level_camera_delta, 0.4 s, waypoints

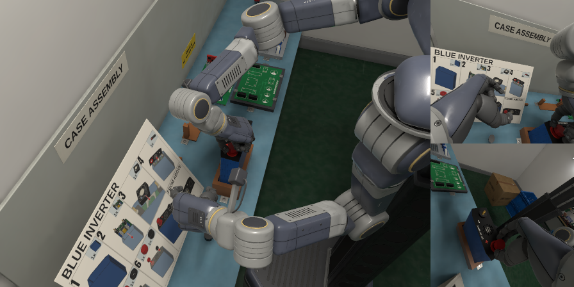R 60 747 574, 0 100 0, 94 0 34, 22, tips 15 29 124, 24 65 126, 7 66 125, -10 40 66, -21 39 59. L -34 699 414, 2 64 76, 100 0 -2, 32, tips 15 -14 124, 15 -79 126, 6 -44 74, -10 -40 66, -22 -39 60. Base. Camera 950, 2 79 62, 100 -2 0

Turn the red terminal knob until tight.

R499501500500516500483t501509498i498493498m500496498r500500497l501500497 L500500500500500500501t500500500i500500500m500501499r500500500l500500500 B500500500
